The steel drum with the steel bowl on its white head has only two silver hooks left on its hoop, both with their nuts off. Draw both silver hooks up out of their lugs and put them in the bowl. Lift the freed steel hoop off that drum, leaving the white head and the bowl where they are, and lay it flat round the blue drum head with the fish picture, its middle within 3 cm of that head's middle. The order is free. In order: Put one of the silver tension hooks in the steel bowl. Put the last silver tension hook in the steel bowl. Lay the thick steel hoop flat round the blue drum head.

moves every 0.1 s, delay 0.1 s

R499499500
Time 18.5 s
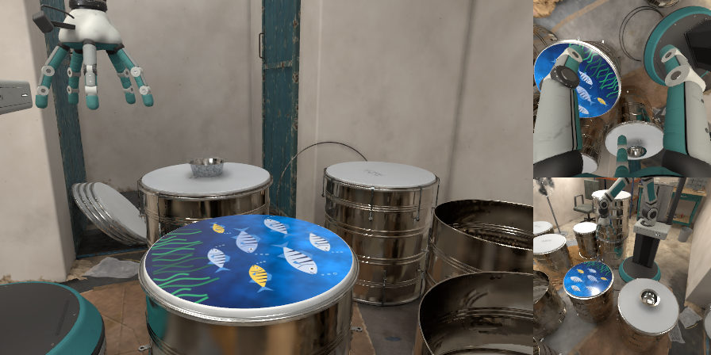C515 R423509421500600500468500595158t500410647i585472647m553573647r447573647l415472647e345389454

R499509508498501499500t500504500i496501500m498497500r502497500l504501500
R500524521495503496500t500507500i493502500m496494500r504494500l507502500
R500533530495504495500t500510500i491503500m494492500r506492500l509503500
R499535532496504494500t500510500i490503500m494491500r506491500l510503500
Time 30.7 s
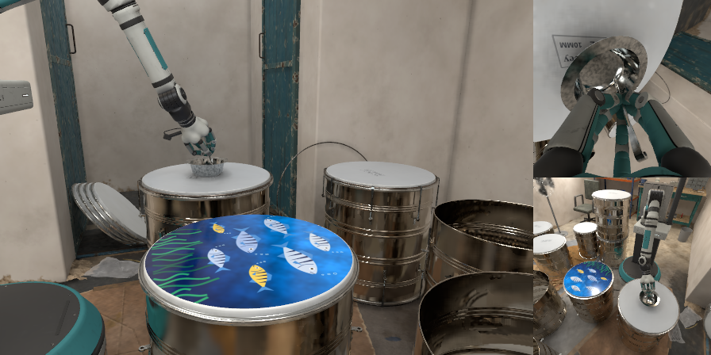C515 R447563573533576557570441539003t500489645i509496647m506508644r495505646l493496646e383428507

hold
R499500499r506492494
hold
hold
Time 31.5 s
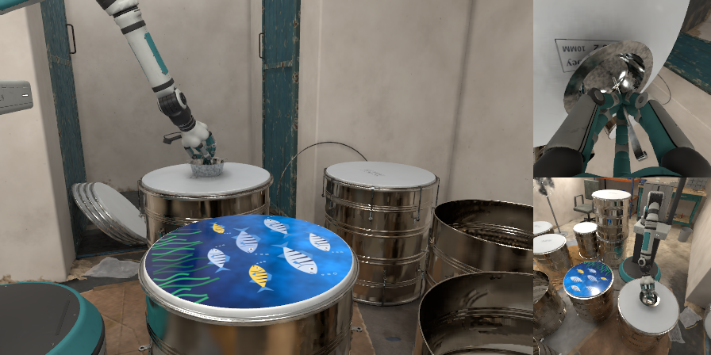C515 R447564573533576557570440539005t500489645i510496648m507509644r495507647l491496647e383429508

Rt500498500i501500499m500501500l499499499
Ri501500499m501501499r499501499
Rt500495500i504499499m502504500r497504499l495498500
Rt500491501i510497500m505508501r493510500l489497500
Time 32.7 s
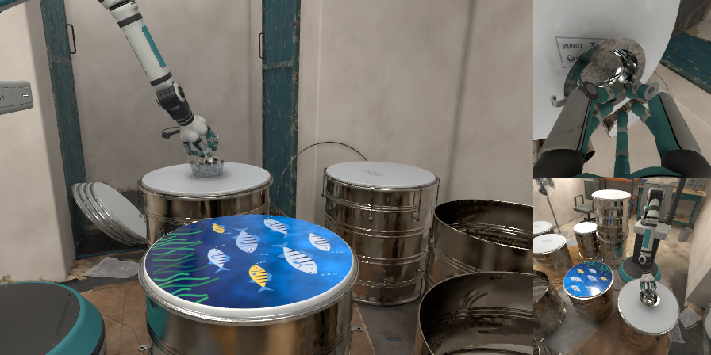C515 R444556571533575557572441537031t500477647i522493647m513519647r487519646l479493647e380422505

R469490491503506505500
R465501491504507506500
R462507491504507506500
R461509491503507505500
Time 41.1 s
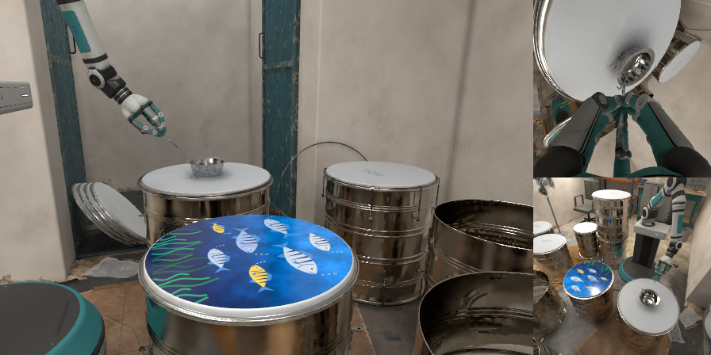C515 R413543565567574505573436474002t500493645i507500646m505508646r494508645l492498647e348408517

R547502510505508502500r507492494l519503488
R545504510505507501500
R542506509504505501500
R538508508504504501500r506493494
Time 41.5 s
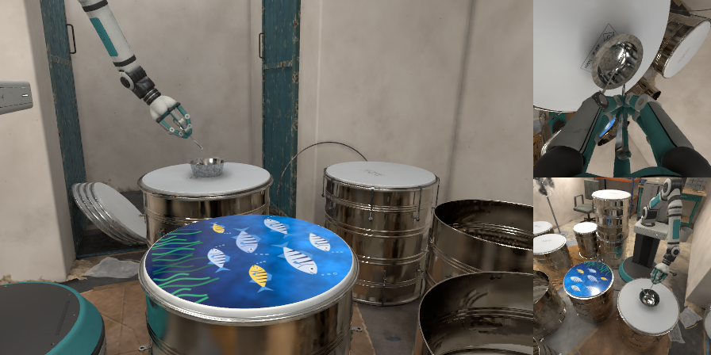C515 R434545570565576503571441462002t500493645i507499646m505508646r494508645l492498647e359415519

R533508508504503501500
R523506505503502501500m491490492
R510502502l519502488
Rl519503488
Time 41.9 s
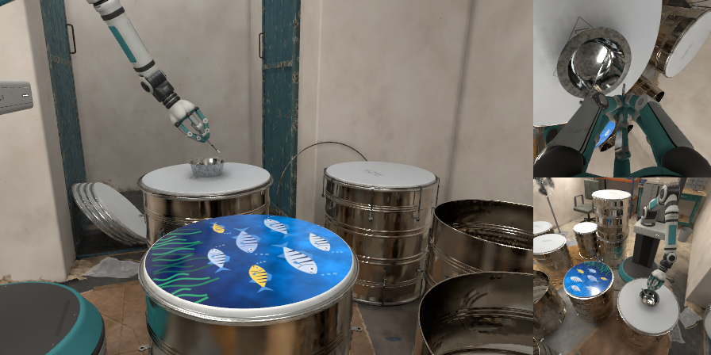C515 R444549572564577504571444457002t500493645i507500646m505508646r493509644l492498647e365421520

hold
Rr507493495
R498505500501502502500
R496517502504505507500
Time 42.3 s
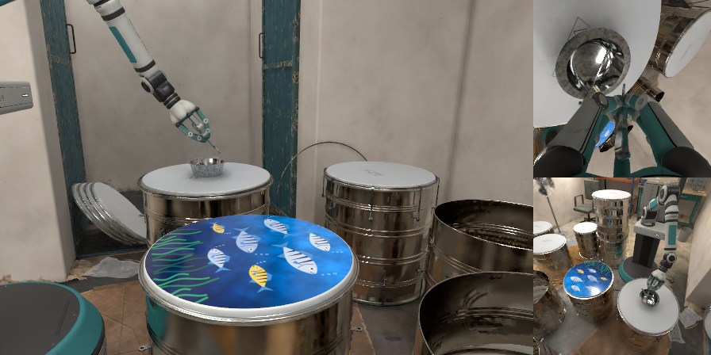C515 R444550573563578503571445456002t500493645i507500646m505508646r493509645l492498647e365421520

R495525503505507510500
R496527503504507510500
R497524502503504507500
R498519500502502503500r506493495l520502487
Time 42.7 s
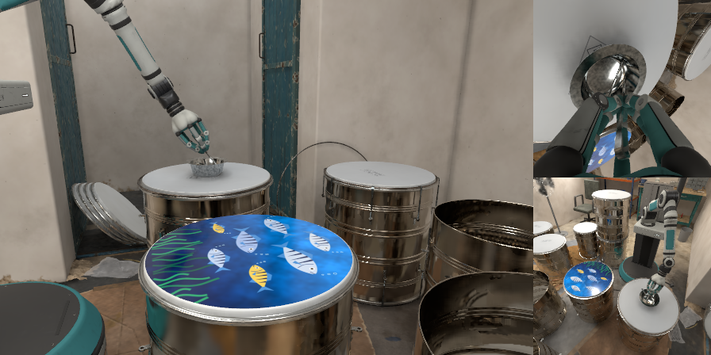C515 R442562574552585503573457446002t500493645i507500646m505508646r493509645l492497647e369428523

R498512499501501501500r507492494l517506488
Rm492489492
Rl518505488
Ri485503490
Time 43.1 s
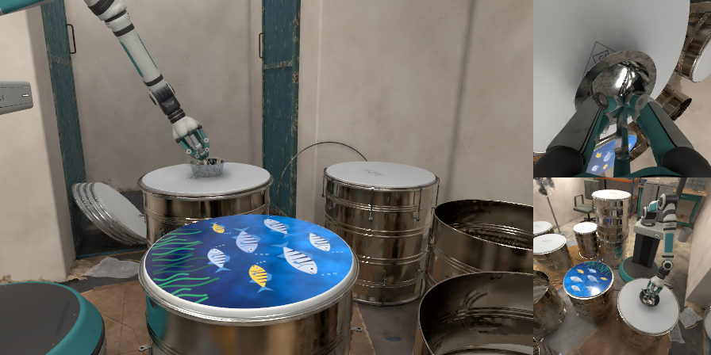C515 R442565574551586503573458445002t500493645i507500646m505508646r493509645l492498647e370430524

hold
Rt500505497i492501495m496494496r504496497l509503494
Rt500499500i499500500m500499500r500499500l500501500
Ri501500500m500501500r500501500l499500500
Rt500499500i501500500m500501500r499501500l499500500
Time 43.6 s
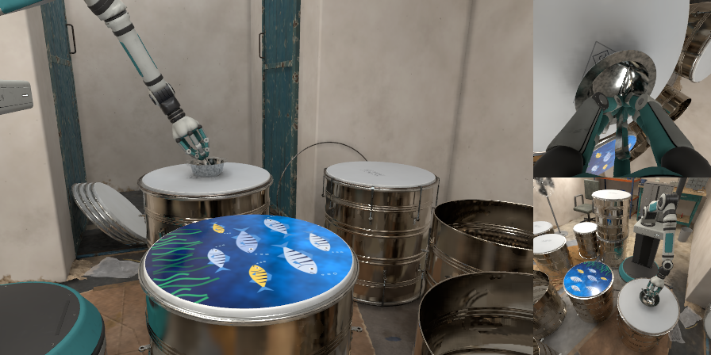C515 R442565574551586503573458445004t500492646i508499646m506508647r493509645l491497648e370430524

Ri501500499m500501499
Rt500499499m501501499r499501499l499500499
Rt500495500i505499500m503504500r497504500l495499499
Rt500490501i510496501m505508500r494509501l488497499
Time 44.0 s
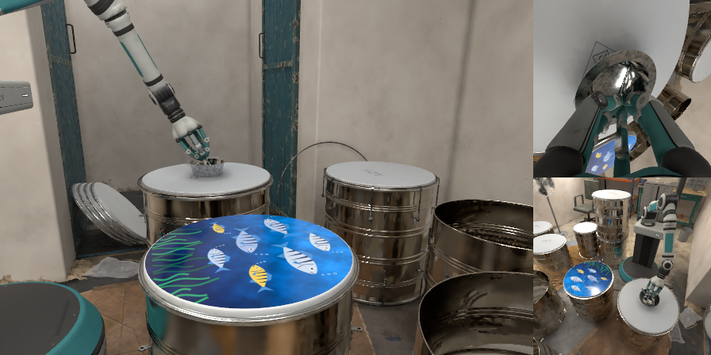C515 R442565574551586503573458445007t500491645i509499646m506510646r492510645l490497647e370430524

Rt500487501i513495500m506509500r492511501l487496499
Rt500488501i512495501m505507500r494510501l489496500
Rr496505501l494498501
Ri504498501m502502501r499502501l498499501
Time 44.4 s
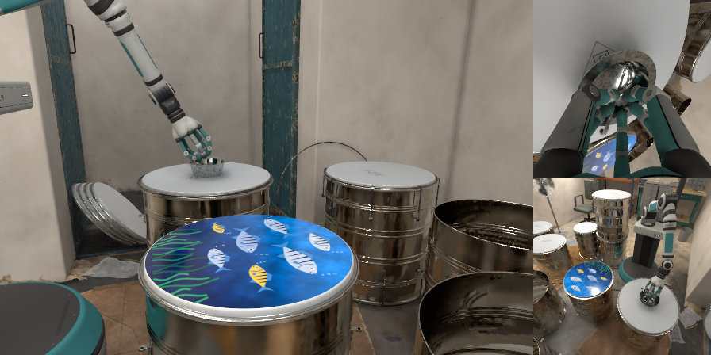C515 R442565574551586503573458445031t500478646i521494646m512518646r485521646l477493646e370430524

R498492499i501499500m502501500r501499500
R495478499r502498500
R492468497
R491467494
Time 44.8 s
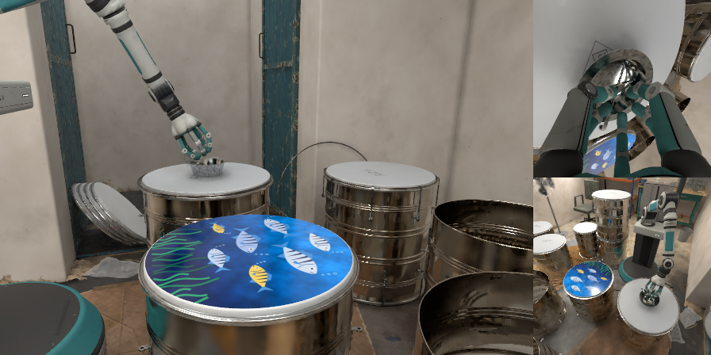C515 R440559574552586503573458446034t500476646i523493646m514519646r485521646l476493647e367424521

R490469491
R489471488
R487472485
R487472484
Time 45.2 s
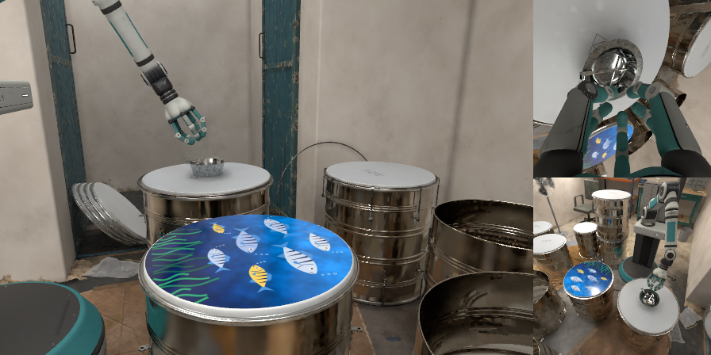C515 R436545570552586503573458446033t500476646i523493646m514520646r486520646l476493647e361413515

R490479487
R495490493
R499498498
hold
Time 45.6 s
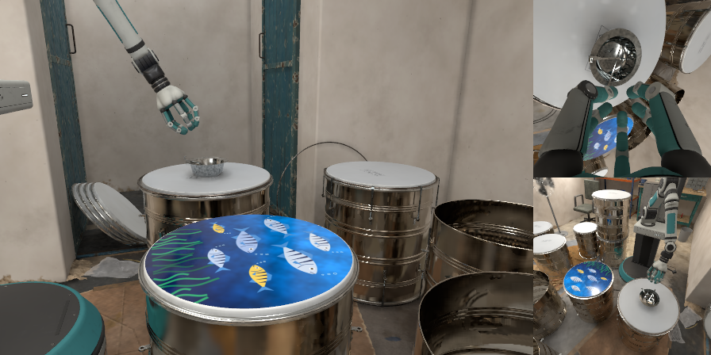C515 R432539566552586503573458445033t500476646i523493646m514520646r486520646l476493647e358408511

hold
Rt500497502i505498502m502503502r498502502l496498501
Rt500481506i520493505m511515506r489515506l474491506
Rt500461506i559481501m525534506r475534506l448483503
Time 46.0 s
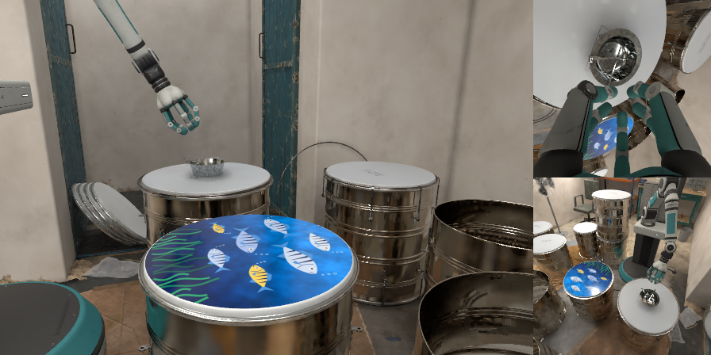C515 R432539566551586503573458446042t500471649i528491648m517523648r483523649l471491649e358408511

Rt500447500i575475488m533545500r469543500l422474485
Rt500454495i569477478m529540495r471540495l434478478
Rt500469493
Rt500485496
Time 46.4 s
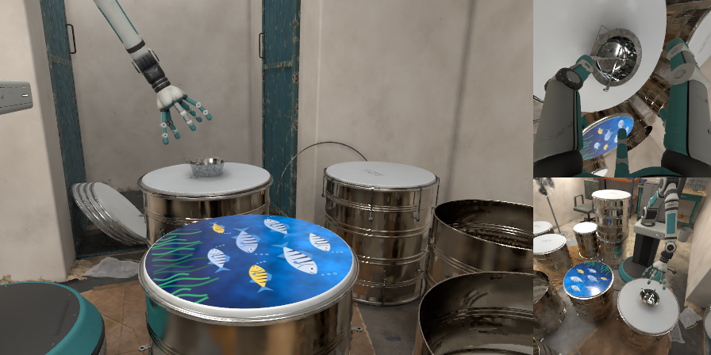C515 R432539566551586503573458445154t500415648i606465635m550569649r450568649l394465635e358408511

Ri507498494l493498494
hold
Rt500501500
R494500496498497499500t500508500m498498499r502498499
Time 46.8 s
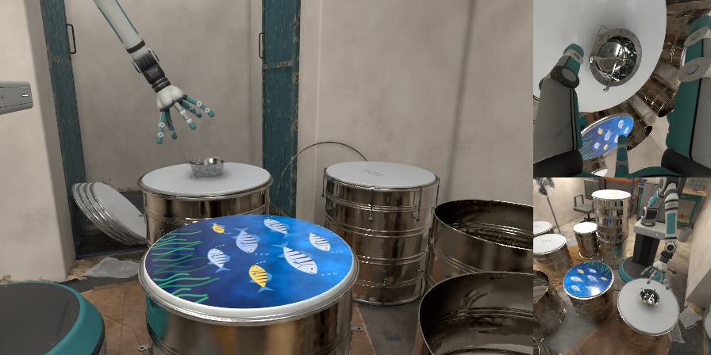C515 R432539566551586503573458445158t500409647i612463630m553572647r447572647l388463630e358408511

R484504489493492497500t500511500m496495500r504495500
R477506484490489496500t500512500m495492500r506492500
R475506484490488495500t500510500m494492500r506492500
R475507484491488495500t500507500m494491500r506492500
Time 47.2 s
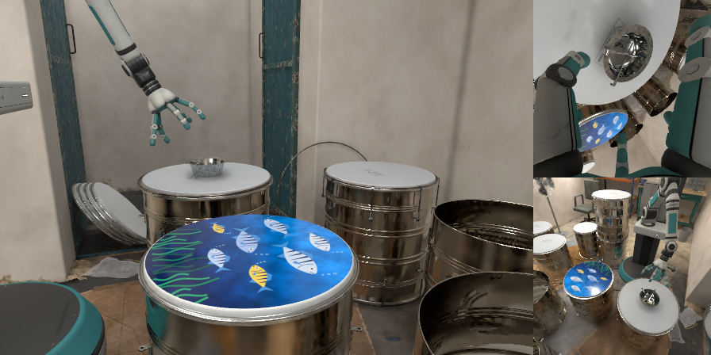C515 R424541560556583500577448463142t500423647i612463629m547565647r453565647l388463630e354407511

R475507484491488496500t500505500m494491500r506492500
R476507483491487496500t500504500m494491500r506492500
R476507483492487496500t500505500m493491500r506492500
R476507483492487496500t500506500m493491500r506492500
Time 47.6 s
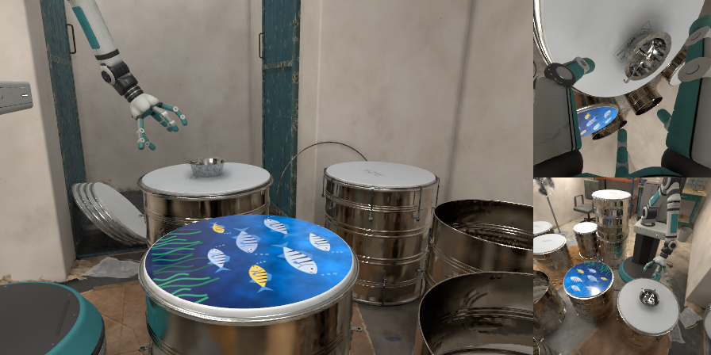C515 R413545553561579501578439486122t500429647i612463629m540554647r460555647l388463630e350405512

R475507484493486497500t500507500m493491500r506492500
R476507483493486497500t500508500m493491500r506491500
R477508483494486498500t500508500m493491500r506491500
R478511484494485498500t500508500m493491500r506491500
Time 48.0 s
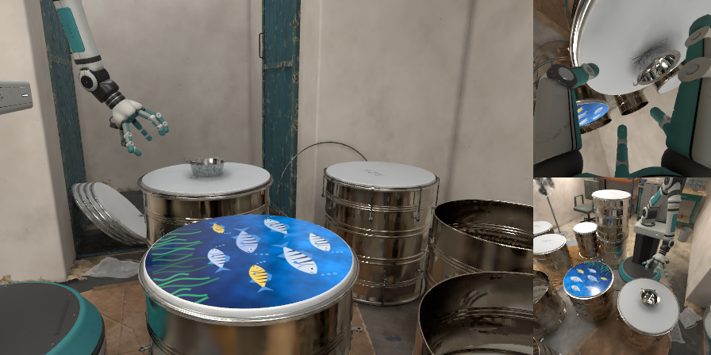C515 R403548547564577507576436510099t500438647i612463629m532544647r467545647l388463630e347404512

R479514485495484499500t500508500m493490500r507491500
R481517486496485500500t500508500m493490500r507490500
R485520488497485501500t500509500m493490500r507490500
R488524491498486502500t500510499m493491499r507490499
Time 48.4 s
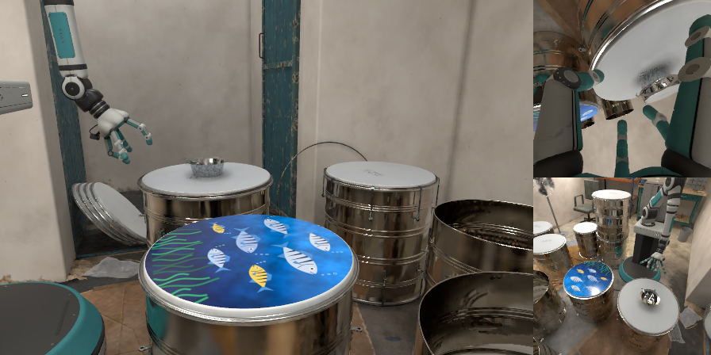C515 R395556541562577517570437532074t500448647i612463629m524533647r475535647l388463630e348407516

R493527493499488503500t500511499m497495499r504495499
R497528496501490503500t500511500m497496500r504495500
R501528499502492504500t500511500r503496500
R503527501503494504500t500502500m500499500r501499500
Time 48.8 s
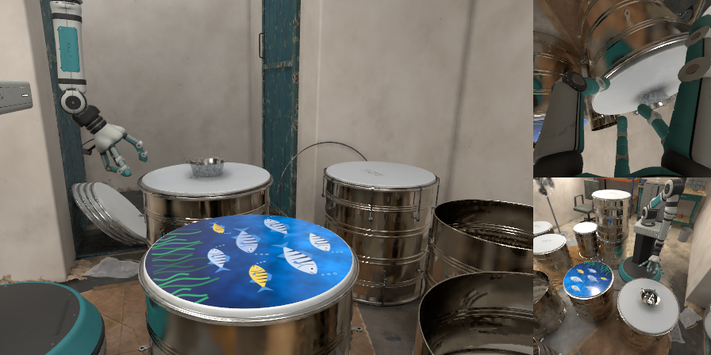C515 R393569540554580526567440543055t500461647i612463629m519527647r480528647l388463629e357417521

R505527501503495504500t500503499i499501501m497496499r503495499l501500501
R505525501503496504500t500501500i501500500m500499500r501499500l500500499
R505519502t500504500
R505513503m501501500
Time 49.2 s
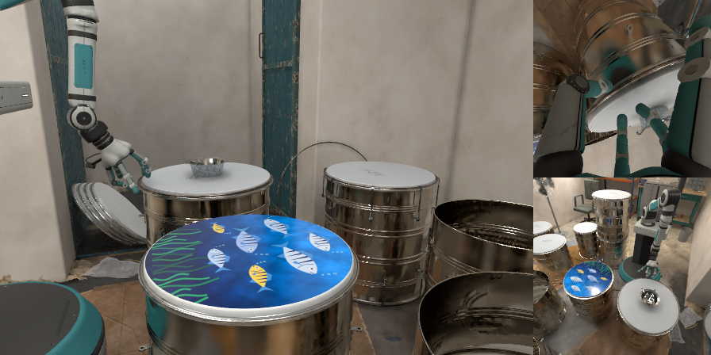C515 R395580541549581532568441544050t500464646i613463629m519525647r482526647l389464631e366427524

R507507504t500499500m500501500
R508503504t500503499i499500500m497497499r502497499l498499498
R508501504t500501500i501499499m500501500r499500500l496499496
R505499503t500501500m500499500r500499500
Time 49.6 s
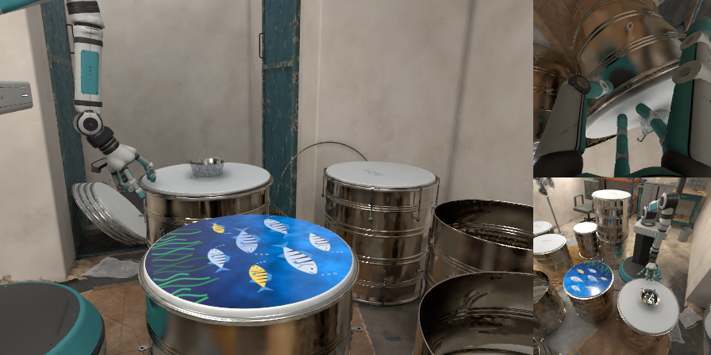C515 R398582543549581532568441544047t500467646i610464632m518524646r482525646l391465633e369430524

Rt500504499i501500499m498497499r502497499l497499498
R500499500t500501500i502500498m501501500r499501500l496499496
Rt500501501i501500499
hold
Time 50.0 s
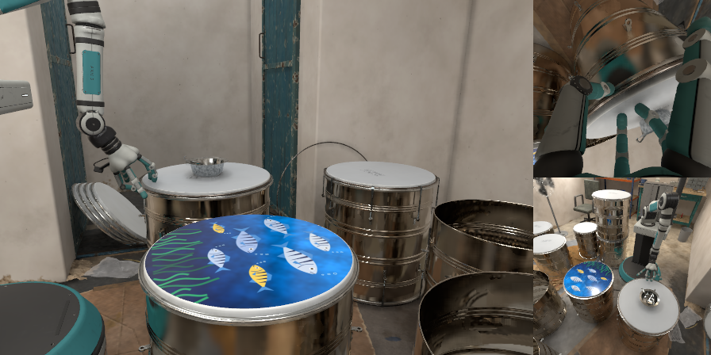C515 R399582544549581532568441544047t500468646i612464630m518525646r482525646l389464630e369430524

R501499500
R502499501
R502499501
hold
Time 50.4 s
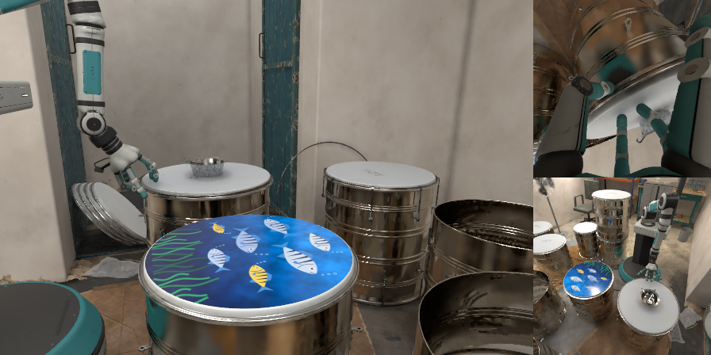C515 R399582544549581532568442545049t500467647i613464629m519526646r481526647l387464629e369430524

hold
R501497500m498498500r502498500
R500496499m496495500r504495500
R500496499m494492500r506492500
R500495500m493491500r507490500
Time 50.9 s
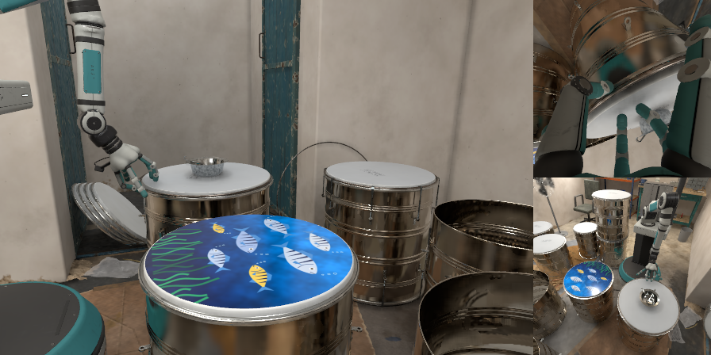C515 R399582544549581532568442545046t500466647i613464629m517523646r483523647l387464629e368429524

R500494500m493490500r507490500
R499494499m493490500r507490500
R499494499t500505498m499498499r502498499
R499494499t500510496i498501502m499498497r502498497l503501502
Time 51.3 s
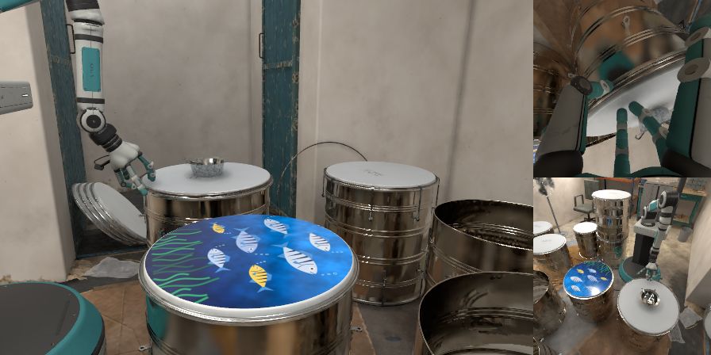C515 R399580544549581532568441544029t500465648i613464629m509513647r491513647l387464629e368427523

R498494498t500516493i494502505m497496494r503496494l505501504
R498494498t500519492m495493493r506492493l506502505
R498494498t500514494i494502505m495494495r505494495l506502505
R499494498i494502505m496496497r504495497l506502505
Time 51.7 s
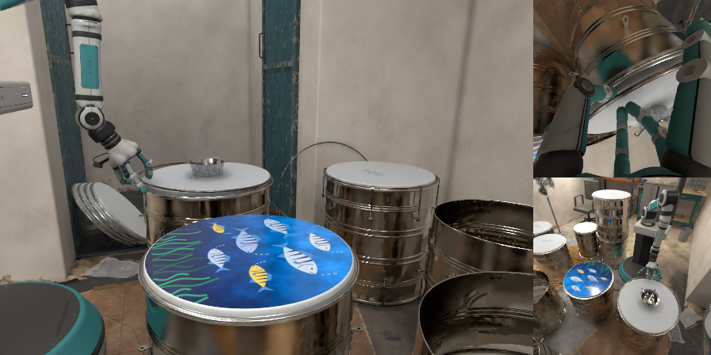C515 R399578544549581532568441544012t500479642i608465634m507508641r494507641l392465633e367425522

R499494499t500505498i494502505m496497499l506502505
R499494499i494502504l506502504
R499495499t500504499i494502504m496498499r504498499l506502504
R499495498t500504499i493502504m496498499r504498499l506502504
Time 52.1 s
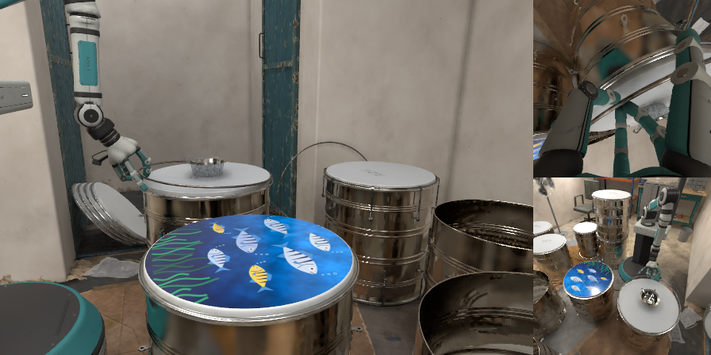C515 R398576544549581532568441544006t500483641i601468639m506505641r494505641l399467638e366423521

Ri493502504m496498498r505497498l507502504
R499497499t500505498i494502504m495497498l507502504
R499497499t500505498i494502503r505497498l507502504
R500497499i496501502l505502503
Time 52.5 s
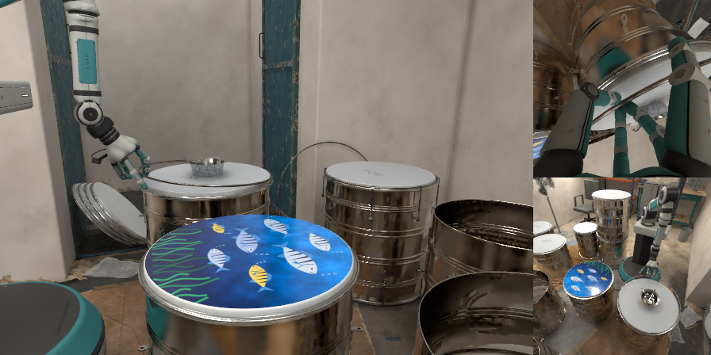C515 R398575544549581532568441544004t500485641i594470643m506504641r494503641l407470643e365422520

R500497499t500504498i498500501m495497498r505497498
R500497500t500504498i498500501m494497498r506497497
R499497500t500505498r506497497
Ri499501500m494497497
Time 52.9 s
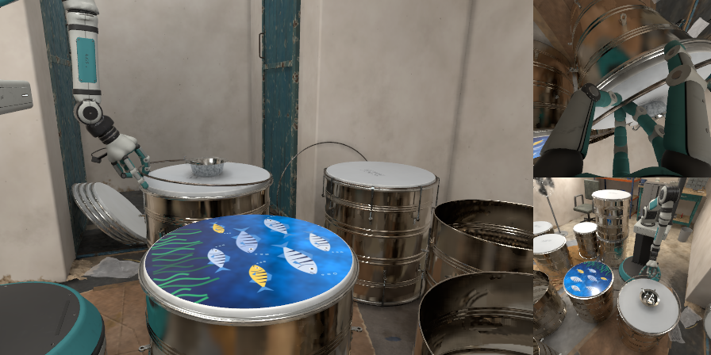C515 R398574544549581532568441544002t500486641i590470645m506503642r494502642l410471645e365421520

Rr507496497
R500499499t500505497
R500497499m493496496r507496496
R501490499500499499500
R501482500500498499500t500505498i499500500
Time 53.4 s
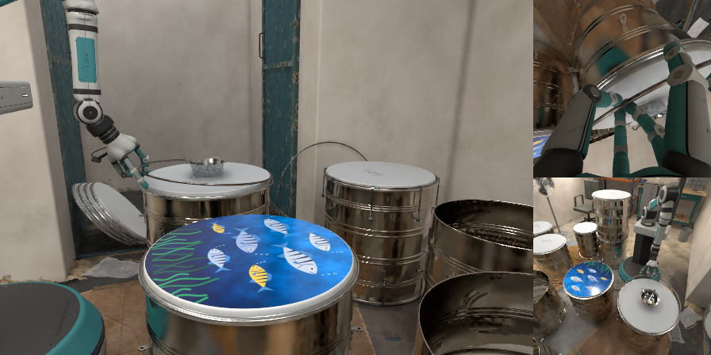C515 R398573544549581532568441545000t500487641i590471645m506502642r494502643l410471645e364420519

R502475501501497499500
R503468501501496499500
R505462503501495499500r508496496
R507458504501494499500t500505497
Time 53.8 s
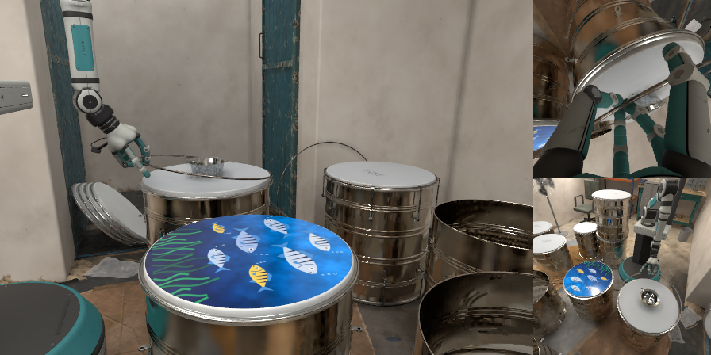C515 R400561545549580536564440548000t500488641i588471645m506502642r494501642l410471645e359408510

R510454506501493499500
R512452507502493498500m492496496
R515452509502494498500r508496495
R517452511502495499500
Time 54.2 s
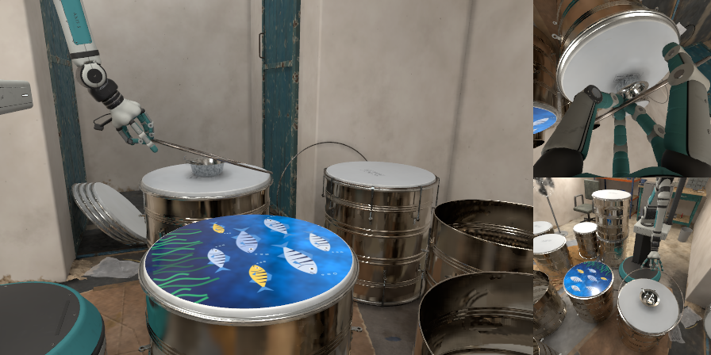C515 R404541548546578542557437553000t500489641i589471645m506502643r495501643l410471645e350396494

R519453512502497499500
R520455512501500498500
R522456514501501498500m492496495
R523456515502501498500
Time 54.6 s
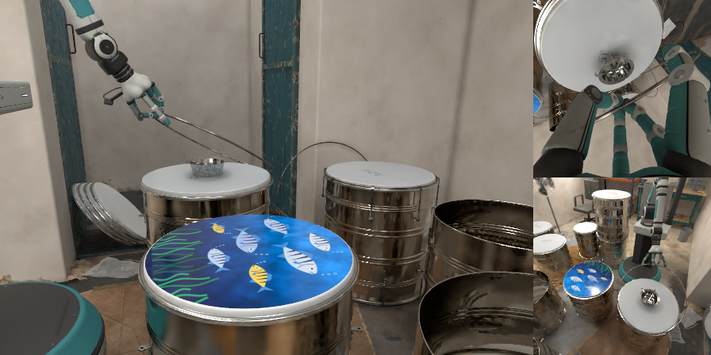C515 R413521554547576545554435553000t500489641i589471645m506501643r494500643l410471645e341390484

R526458516502501498500
R527460517502501498500
R529461518502502498500
R530463518
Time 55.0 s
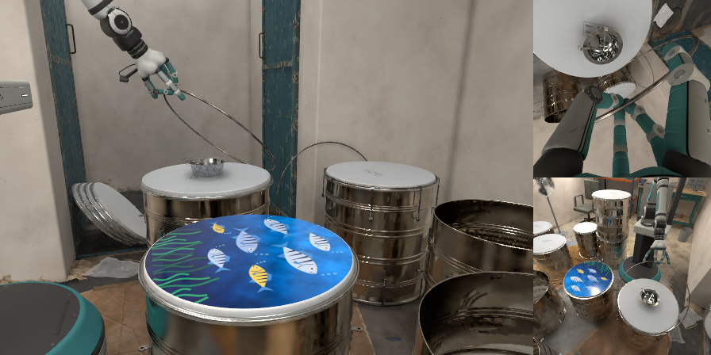C515 R425503562550573546554432550000t500489641i589471645m506501643r494500643l410471645e339389481

R531465519502501498500t500505498
R533467520502501498500
R534469521502501498500
R535470522502501498500t500505497m492496495r508496495
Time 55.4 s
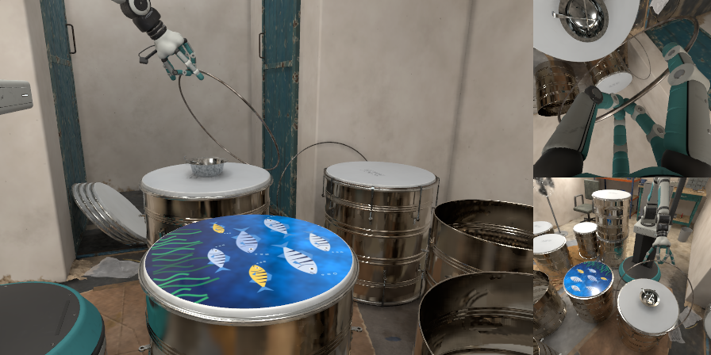C515 R440489572552571547553430548000t500490641i589471645m506501643r494500643l410471645e344391485

R535473522502501498500
R536475523502501498500
R537477524502501498500
R538479524502501498500
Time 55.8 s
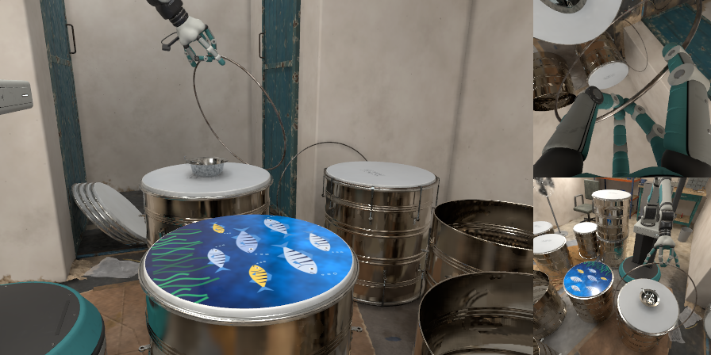C515 R456478583554569548552428545000t500490641i589471645m506501643r494500643l410471645e352396492

R539481524502501497500
R540483524
R539485525502501498500
R538488524502501498500
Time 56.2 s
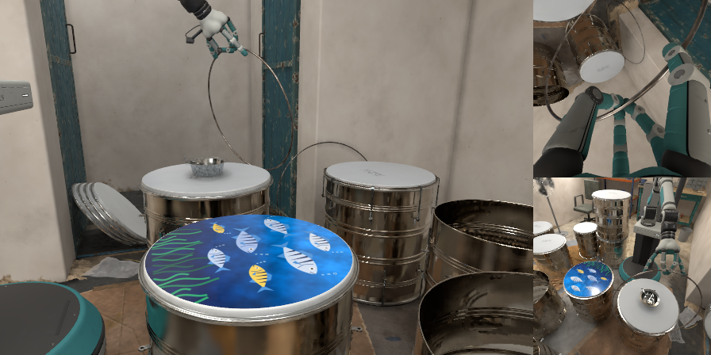C515 R475471594557567548551426543000t500490641i589471645m506501643r494500643l410471645e365406501

R535490522502501497500
R531492520
R526493517502501498500
R521494513
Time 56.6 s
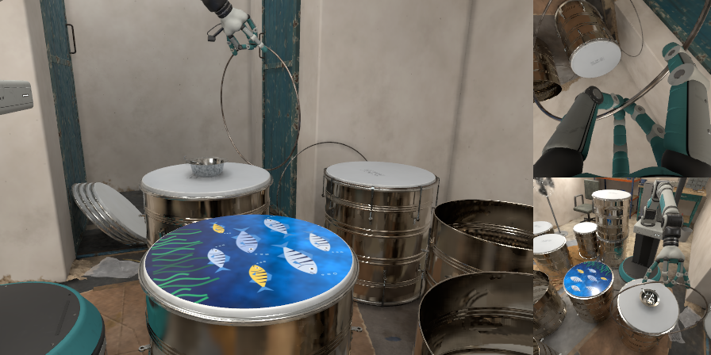C515 R490468605559565549550424541000t500490641i589471645m506501643r494500643l410471645e376421510

R516494510
R511494506
R505496502501500499500
hold
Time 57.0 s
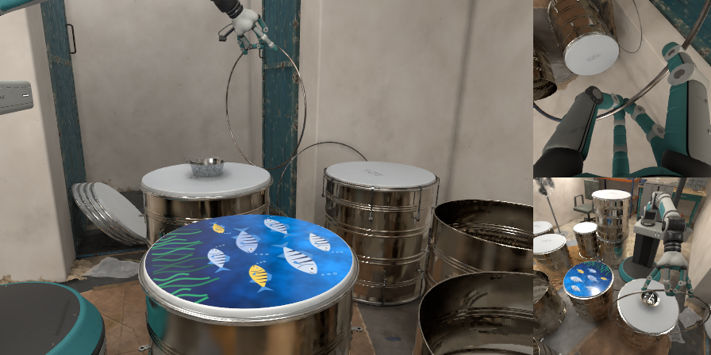C515 R497467609559564549549423541000t500490641i588471645m506501643r494500643l411471645e380431513

hold
hold
hold
hold
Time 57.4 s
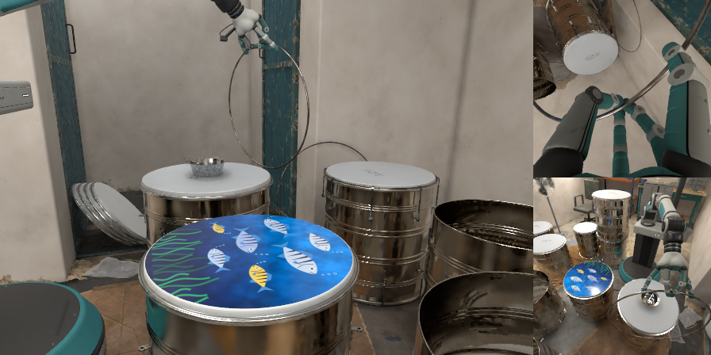C515 R497467609560563549549422540000t500490641i588471645m506501643r494500643l411471645e380430513

R498497498
hold
hold
hold
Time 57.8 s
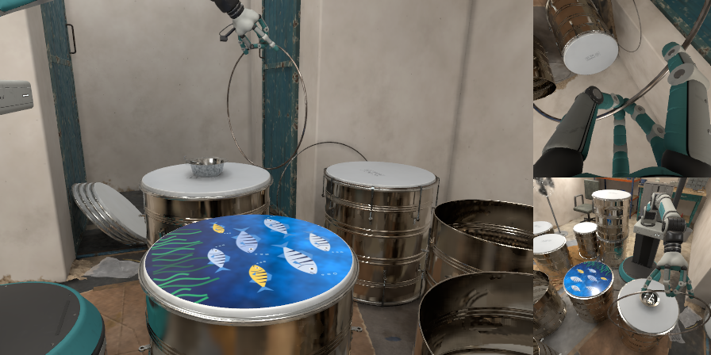C515 R497467609560563549549422540000t500490641i588471645m506501643r494500643l411471645e380430513

R503497493500501500500
R507497487500502500500
R510497481500502500500
R512497478500503500500
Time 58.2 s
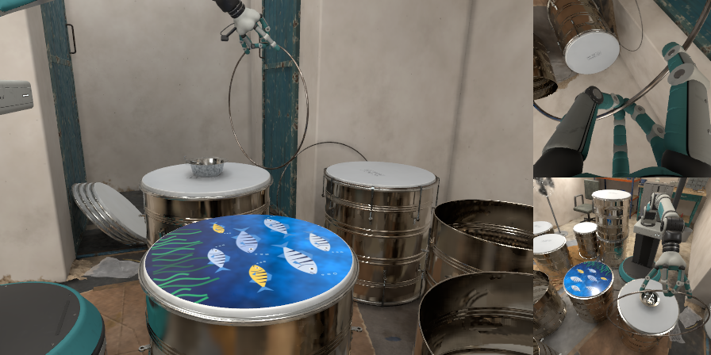C515 R499467606561563548550423539000t500490641i589471645m506501643r494500643l411471645e381430511

R515497475500504500500
R517498472500504500500
R518498467500505500500
R519498463500505500500
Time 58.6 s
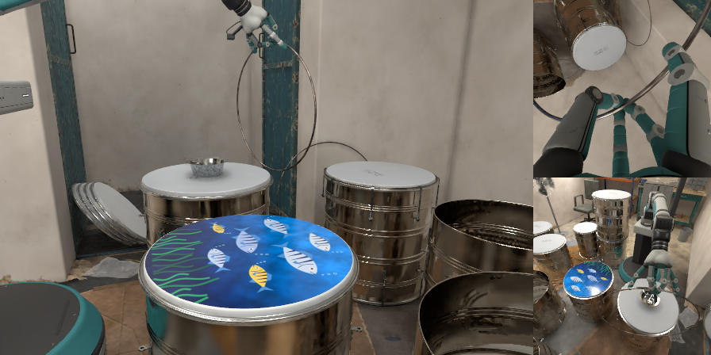C515 R507466595563563545552423536000t500490641i589471645m506501643r494500643l411471645e383429507

R521497459500506500500
R523498456499507500500
R522497454499507500500
R520497453500506501500
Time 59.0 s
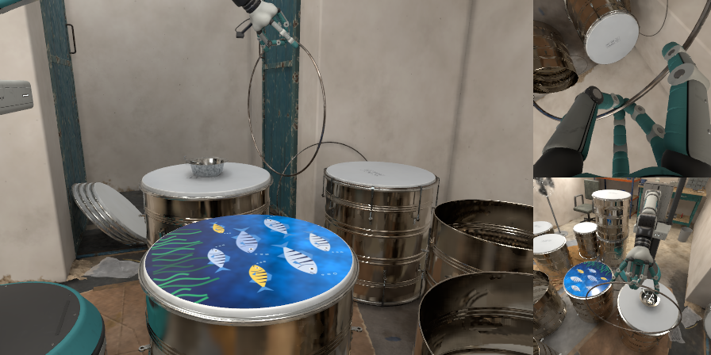C515 R517467577567564538555423532000t500490641i589471645m506501643r494500643l411471645e387427501

R519497452500506501500
R519498452500507500500
R517498451500507500500
R516498451500507500500
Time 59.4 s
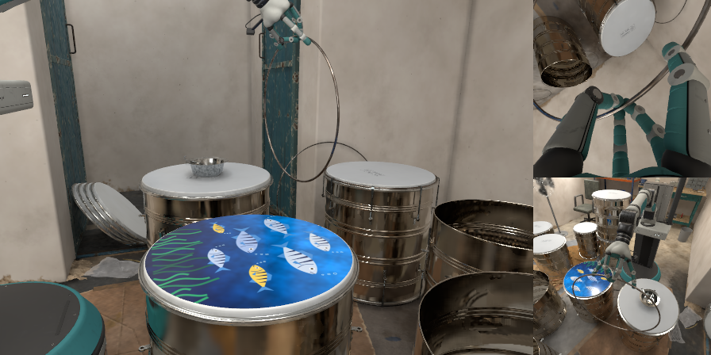C515 R526467556570564531559423526000t500490641i588471645m506501643r494500643l411471645e389426493

R515497451500507500500r509496495
R514497450499507500500
R512497449499507501500
R511498450500507501500
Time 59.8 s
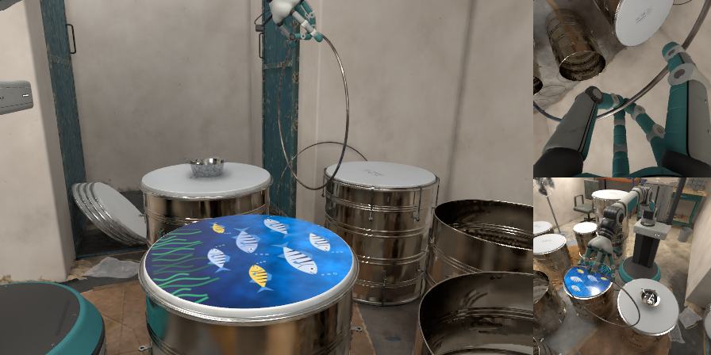C515 R534466534573565523562424520000t500490641i589471645m506501643r495500643l411471645e391425486

R510498450500506500500
R508498449500506500500
R507497449500507500500
R505498449500507500500
